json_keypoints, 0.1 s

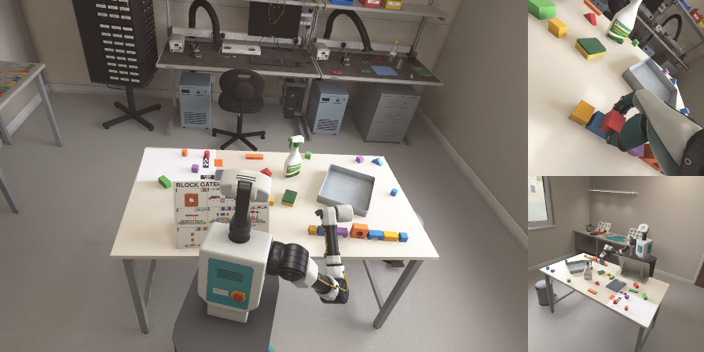R 517 -336 55, 1 0 -100, 98 18 1, 31, tips 15 23 125, 24 69 125, 6 69 126, -10 43 56, -22 42 51. Base. Camera -663 -133 1256, 77 8 -63, 19 -98 10
{"arm": {"points": [516.1, -336.1, 174.8, 492.0, -340.4, 54.7, 541.6, -331.1, 55.0], "thumb": [15.5, 23.0, 124.6], "index": [23.7, 68.6, 125.5], "middle": [5.8, 68.6, 125.5], "ring": [-10.1, 43.0, 55.8], "little": [-22.0, 41.9, 50.8]}, "base": [0.0, 0.0, 0.000]}

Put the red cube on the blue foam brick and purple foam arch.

{"arm": {"points": [516.4, -336.6, 174.2, 491.3, -341.2, 54.1, 542.9, -331.5, 54.4], "thumb": [15.5, 20.9, 124.7], "index": [23.7, 70.7, 125.5], "middle": [5.8, 70.6, 125.5], "ring": [-10.2, 43.3, 55.7], "little": [-21.6, 41.9, 50.7]}, "base": [0.0, 0.0, -0.001]}
